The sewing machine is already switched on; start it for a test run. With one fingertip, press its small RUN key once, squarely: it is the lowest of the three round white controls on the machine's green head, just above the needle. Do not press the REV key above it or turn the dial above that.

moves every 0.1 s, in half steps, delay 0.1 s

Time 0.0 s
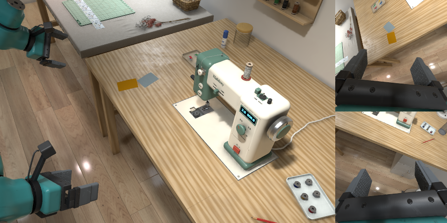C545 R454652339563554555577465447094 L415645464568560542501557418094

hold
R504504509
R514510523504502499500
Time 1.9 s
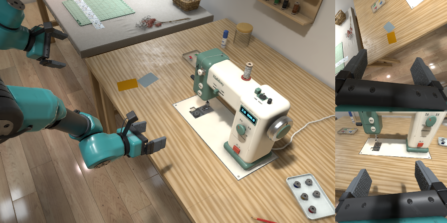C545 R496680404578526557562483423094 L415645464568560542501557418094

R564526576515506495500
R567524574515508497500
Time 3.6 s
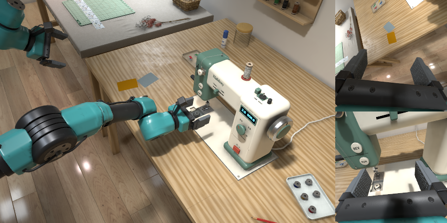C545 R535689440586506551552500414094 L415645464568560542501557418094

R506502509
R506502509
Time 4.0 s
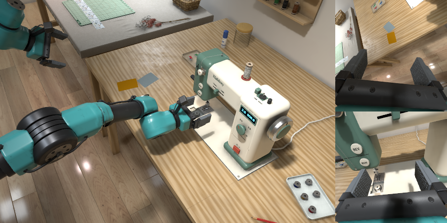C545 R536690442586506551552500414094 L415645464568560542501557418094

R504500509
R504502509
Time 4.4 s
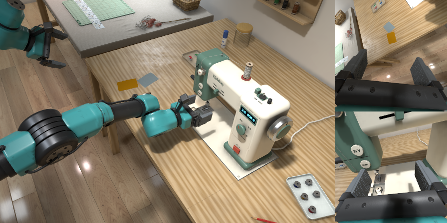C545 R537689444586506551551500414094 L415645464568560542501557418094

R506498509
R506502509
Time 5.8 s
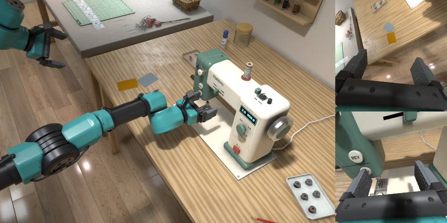C545 R542689449584505555555500416093 L415645464568560542501557418094

hold
R498500498
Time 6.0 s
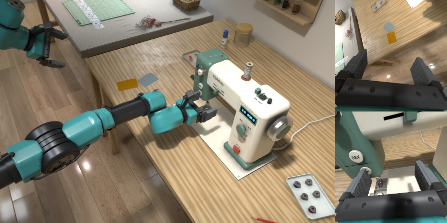C545 R542689449584505553553500415094 L415645464568560542501557418094

L500500500
R498502498
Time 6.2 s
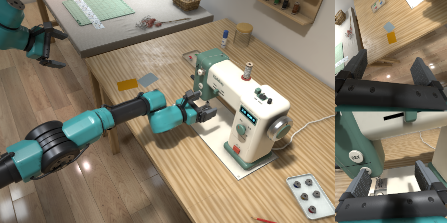C545 R542689449585506552552500415094 L415645464568560542501557418094

R491502492
R480502486
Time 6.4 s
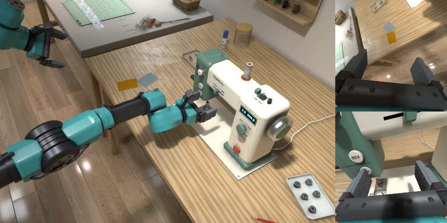C545 R542689449585506552552500415094 L415645464568560542501557418094

R465496479
R456496475497502504500
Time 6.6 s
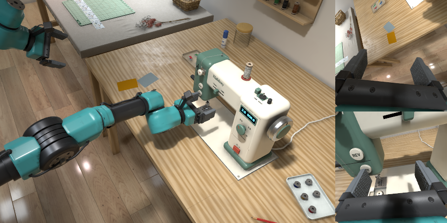C545 R540689447585506552552500414094 L415645464568560542501557418094

R445490469495502507500 L500500500
R432484460493500513500
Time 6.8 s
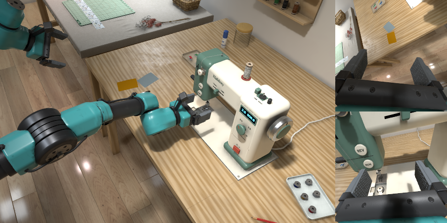C545 R535689445586507551551500414094 L415645464568560542501557418094

R425474455491500516500
R425468455487500522500
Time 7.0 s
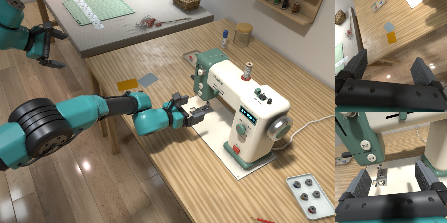C545 R528687440585512551551500414094 L415645464568560542501557418094

R431466460485500524500
R442468466488500520500
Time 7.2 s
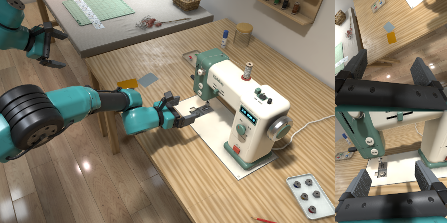C545 R519684435584520550551500414094 L415645464568560542501557418094

R456472475490500518500
R471480482491500515500
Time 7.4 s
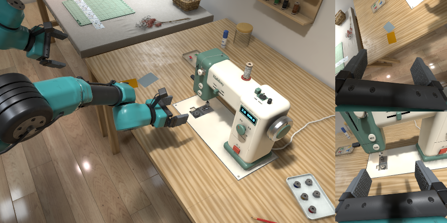C545 R513680431582529549551500414094 L415645464568560542501557418094

R484486491494500509500
R493494496
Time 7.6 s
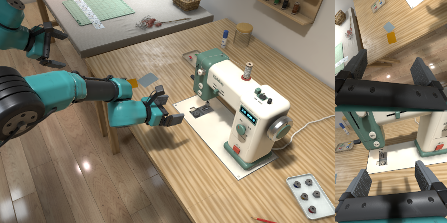C545 R509678429581535548551500414094 L415645464568560542501557418094

hold
hold
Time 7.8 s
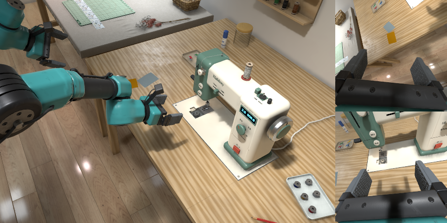C545 R508677428580536547551500414094 L415645464568560542501557418094

hold
hold
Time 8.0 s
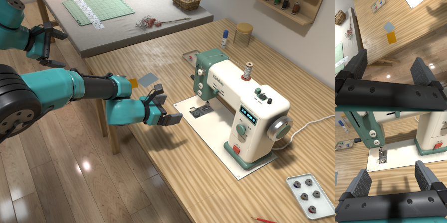C545 R508677429580536547551500414094 L415645464568560542501557418094

hold
hold
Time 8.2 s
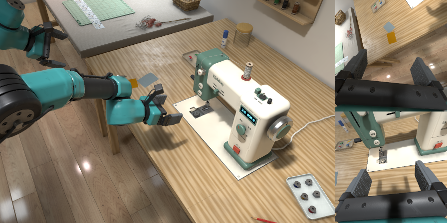C545 R508677429580537547551500414094 L415645464568560542501557418094

hold
hold
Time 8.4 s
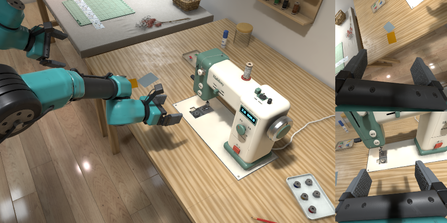C545 R508677429580537547551500414094 L415645464568560542501557418094

hold
hold
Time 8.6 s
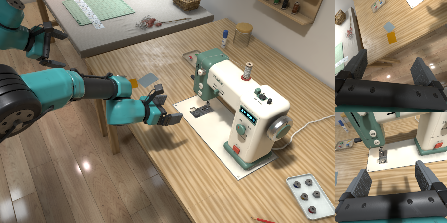C545 R508677429580537547551500414094 L415645464568560542501557418094

done
